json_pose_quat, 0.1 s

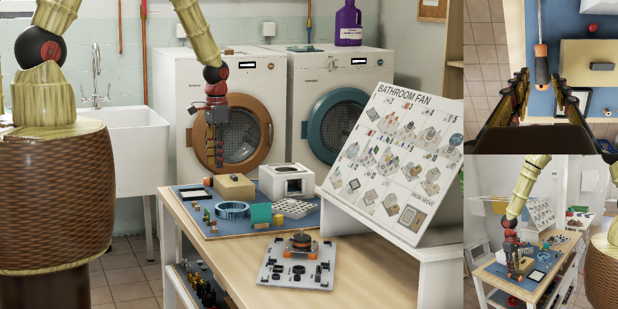R 594 5 95, 1 -1 -100, -31 -95 0, 38. Base. Camera -640 -1631 616, 60 76 -24, 78 -62 0
{"arm": {"position": [0.594, 0.005, 0.095], "rotation": [0.003, 0.988, -0.157, 0.003], "gripper": 0.038}, "base": [0.000, 0.000, 0.000]}

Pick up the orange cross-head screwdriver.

{"arm": {"position": [0.595, 0.005, 0.088], "rotation": [0.001, 0.988, -0.156, 0.004]}}
